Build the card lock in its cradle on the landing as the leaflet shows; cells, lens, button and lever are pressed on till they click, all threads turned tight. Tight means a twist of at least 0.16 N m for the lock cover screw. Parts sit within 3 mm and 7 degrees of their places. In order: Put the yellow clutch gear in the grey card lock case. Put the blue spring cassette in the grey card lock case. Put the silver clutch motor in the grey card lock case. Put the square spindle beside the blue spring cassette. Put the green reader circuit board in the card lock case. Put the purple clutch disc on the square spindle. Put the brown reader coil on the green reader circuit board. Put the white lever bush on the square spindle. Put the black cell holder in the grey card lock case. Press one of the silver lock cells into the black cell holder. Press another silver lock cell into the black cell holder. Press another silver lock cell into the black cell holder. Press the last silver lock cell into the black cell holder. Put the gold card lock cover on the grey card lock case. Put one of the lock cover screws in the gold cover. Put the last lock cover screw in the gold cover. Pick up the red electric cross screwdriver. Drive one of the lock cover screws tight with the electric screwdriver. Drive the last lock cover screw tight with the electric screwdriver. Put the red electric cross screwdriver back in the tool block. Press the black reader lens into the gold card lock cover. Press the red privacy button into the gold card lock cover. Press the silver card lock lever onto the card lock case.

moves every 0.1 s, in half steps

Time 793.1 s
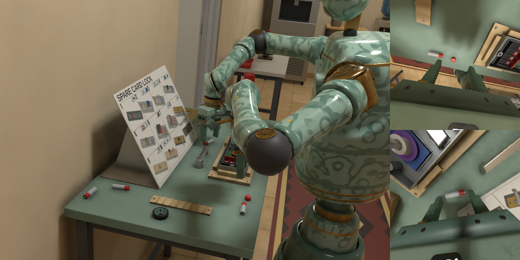C522 R529649597500600500432500426062e570565649 L547634503511599498522499597063e546585435

R500516500 L508532417498498494500
R500510500 L509544432498498494500
R500508500 L507540451
R501508502 L503528472497500499500
R501506502 L501516485
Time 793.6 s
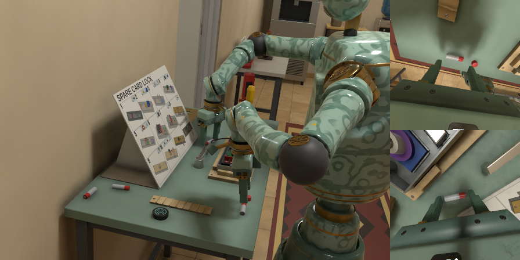C522 R529653597500600500432500426062e570568649 L548644489515599497521500598063e560582422

hold
hold
R502498499500500500481
hold
hold
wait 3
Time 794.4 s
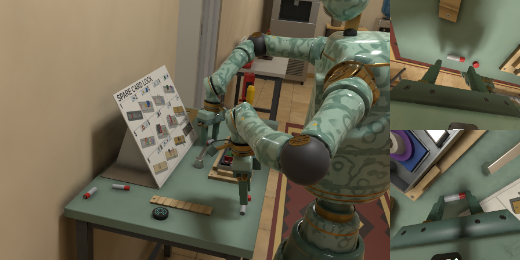C522 R529653597500600500432500426049e570568649 L548644489515599496521500598063e560582422

R499492498500502500490
R501486496500506500500
R504478486500520500500
R508470478500534500500
R509466470500548500500
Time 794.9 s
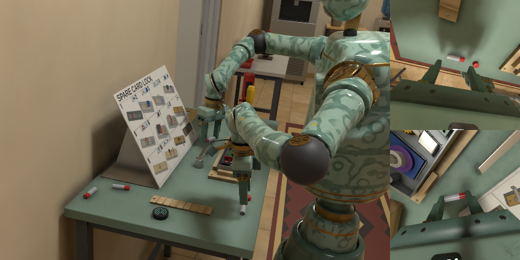C522 R529648594500600500422500437049e569564648 L548644489515599496521500598063e560582422

R510468461498558501500
R509468459498564501500
R511470458499566498500e482460466
R511476458499566498500e484458463
R509482459498566501500
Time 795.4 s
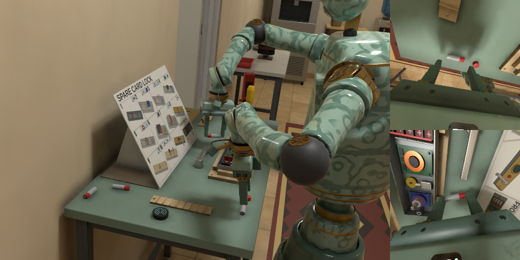C522 R532640583500600500400500493049e565554640 L548644489515599496521500598063e560582422

R509488459498566501500
R511494458500566500500
R511498458500566500500
R511498458498566501500
R509498459498566501500
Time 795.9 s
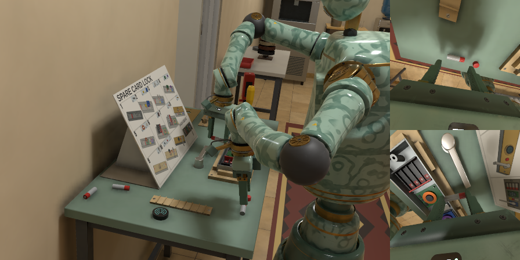C522 R535639571500600500416500554049e561547629 L548644489515599496521500598063e560582422

R509498459498566501500
R509498459498566501500e492476450
R511498458498566501500e492472446
R511498458500566500500
R509498459498566501500
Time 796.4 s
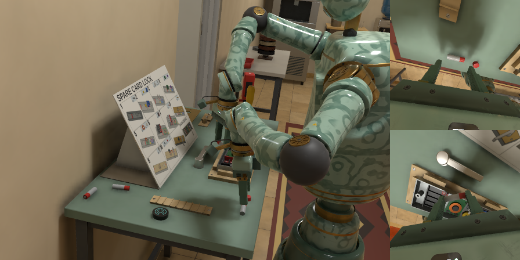C522 R538639560500600500465500594049e559541614 L548644489515599496521500598063e560582422

R509500459498566501500
R510500461498564501500e499490454
R510506467498554501500e495510472
R508510474498542501500e491526492
R505512484499526498500
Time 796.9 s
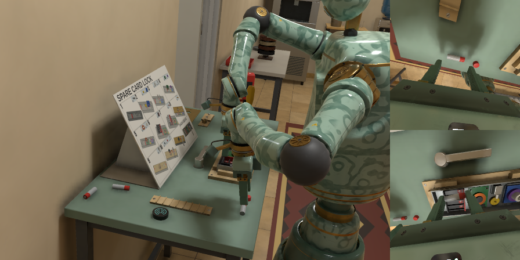C522 R540640550500600500519500598049e558541605 L548644489515599496521500598063e560582422

R502510493500512500500
R501506497
hold
hold
hold
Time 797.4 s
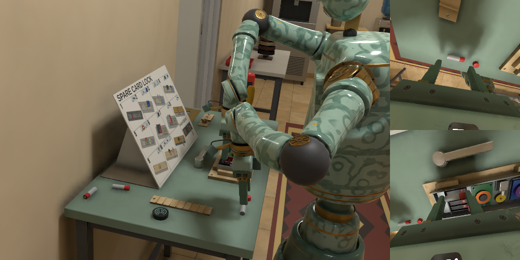C522 R540642549500600500524500597049e557542604 L548644489515599496521500598063e560582421

R503504501500502500500e497512503
R503510501e496518512
R503514501e495522510
R503516501e496520506
R503512501500502500500
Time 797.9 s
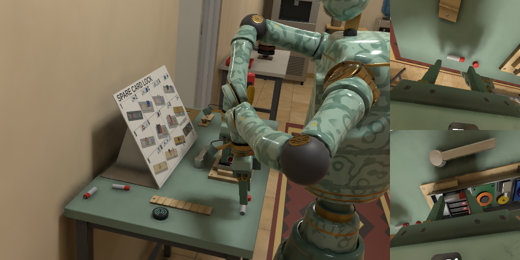C522 R541645549500600500525500597049e556547605 L548644489515599496521500598063e560581422

R503506501
R502502499
R502500499500500500510
R500500500500500500507
hold
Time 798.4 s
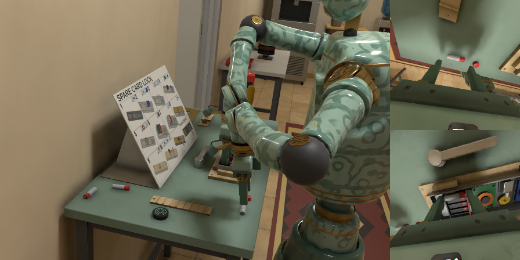C522 R541646549500600500526500597055e556548605 L548644489515599496521500598063e560582422

hold
R501496502
R503488501
R502480499
hold
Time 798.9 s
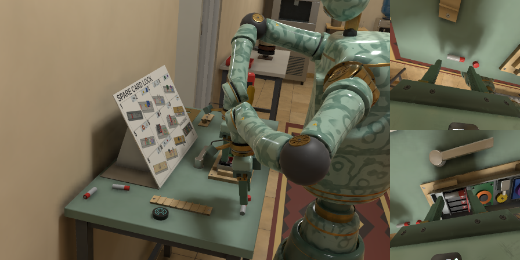C522 R541643549500600500526500597056e557546606 L548644489515599496521500598063e560582422

R500496500
hold
R500498500500500500468
hold
hold
hold
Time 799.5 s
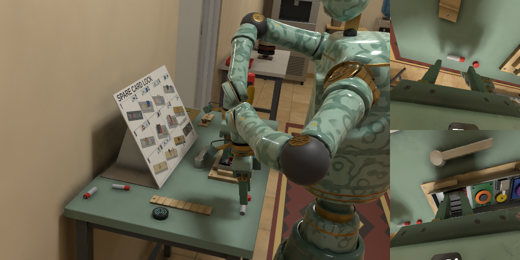C522 R541643549500600500526500597024e557546606 L548644489515599496521500598063e560582422

R500502500
R500506500
R503510501
R503510501
R502510499
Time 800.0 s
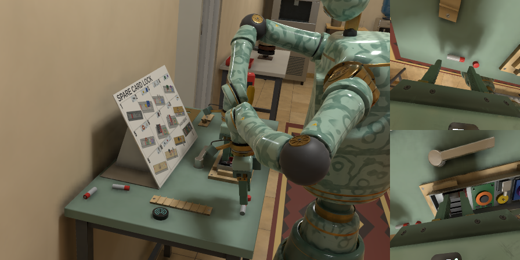C522 R541645549500600500526500597024e556547606 L548644489515599496521500598063e560582422

R500512500
R500514500
R502514499
R502516499
R502520499e496520501
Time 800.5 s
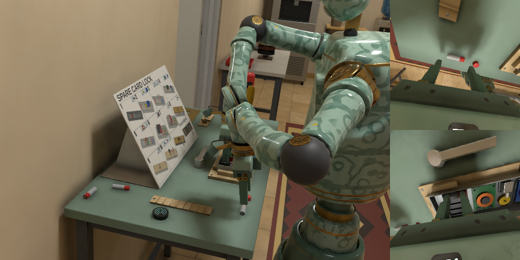C522 R541646549500600500526500597024e556548605 L548644489515599496521500598063e560582422

R502522499e496526506
hold
hold
hold
R501504502
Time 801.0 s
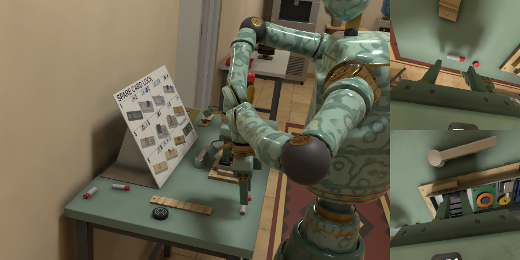C522 R541646549500600500526500597024e556549606 L549644489515599496521500598063e560582422

R500484506
R495472523
R491468543
R485476568
R479488587500498500540
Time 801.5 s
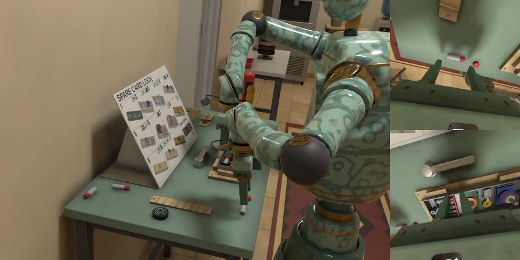C522 R538640561500600500525500597024e558545616 L548644489515599497521500598063e560581421

R478494598500498500540
R480496604500498500533
R480496604
R480498604
R480500604502500499500
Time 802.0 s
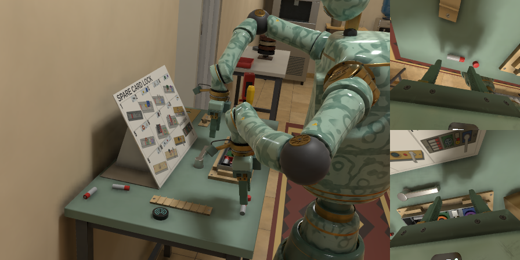C522 R532639590500600499524501597065e566546639 L548644489515599497521500598063e560581421

R477502602e537518568
R475502601502498499500e535532562 L500506500
R473500602e535530554 L501512502
R468500601e534520544 L501514502
R467502597e525518532 L500514500
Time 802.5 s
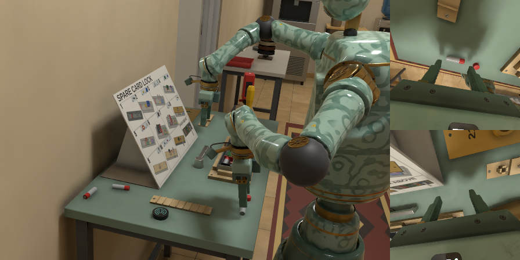C522 R523640618500600499523501597065e576552655 L548646489515599496521500598063e560583422

R463502597 L500516500
R458502596 L500518500
R453504594 L500518500
R453508592503502501500 L500518500
R450508584 L500514500
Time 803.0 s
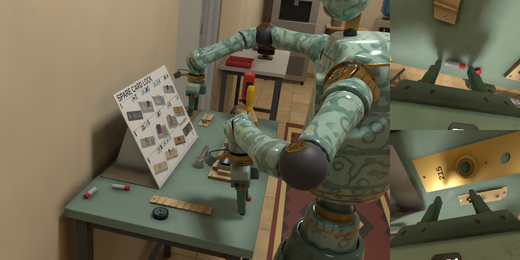C522 R511642644500600499524501597065e578559658 L548651489515599496521500598063e560585422

R453510575 L500510500
R465508554 L500508500
R477506533 L500508500
R488502515
R497500503502500499500
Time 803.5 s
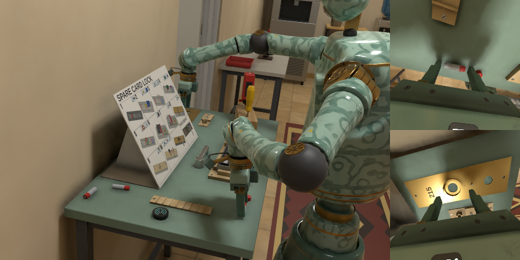C522 R504644655500600499524501597065e573566653 L548653489515599496521500598063e560586423

hold
L502500499500500500480
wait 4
L500498500500500500490
hold
hold
hold
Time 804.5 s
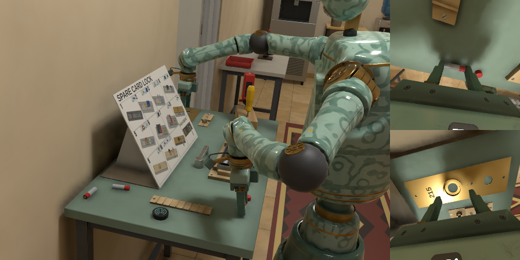C522 R504644655500600500524500597065e573566653 L548653489515599496521500598049e560586423

L501492502
L501482504
L500468519501500502500
L499458540
R500500500 L496454565501502504500
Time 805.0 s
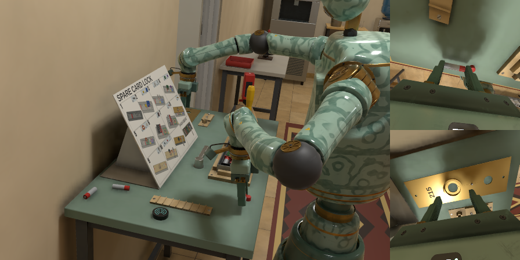C522 R504643655500600500524500597065e573566653 L548647494514599497521500598049e557586425

L496458583502502506500
L496468594501502508500
L496480601501502508500
L494490603503502508500
L495496605503502508500e449520606
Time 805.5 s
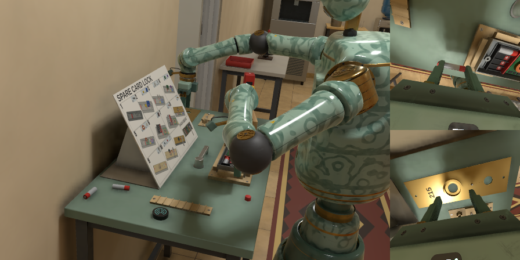C522 R504644655500600500524500597065e573566653 L546639520507600497523501597049e538591449

L493498606503502508500e460518606
L494500603504502507500e469512603
L495506592504502507500e481512589
L498510575504502505500e492516572
L497512547
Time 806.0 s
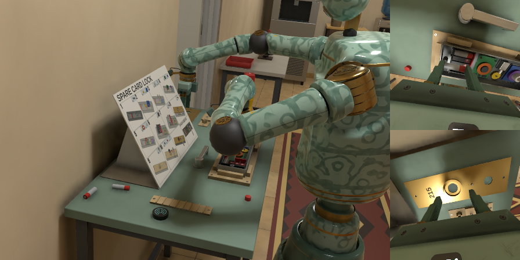C522 R504644655500600500524500597065e573566653 L545640546501600499525501597049e530594476

L499514522501500504500
L500508506501500502500
hold
hold
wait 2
L501500497
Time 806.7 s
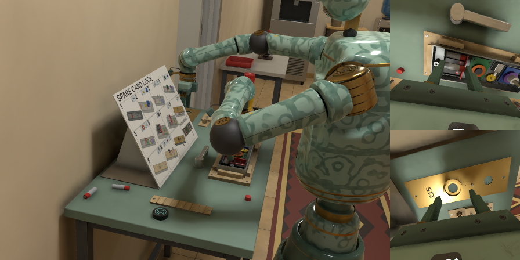C522 R504644655500600500524500597065e573566653 L544642549500600499525501597049e530596479

hold
hold
hold
L499504498
L499510498
L502514499
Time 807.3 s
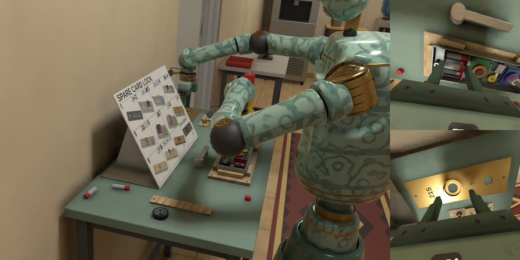C522 R504644655500600500524500597065e573566653 L544644549500600499525501597049e531597478

L502514499
L500510500
L500506500
hold
L502500499500500500510
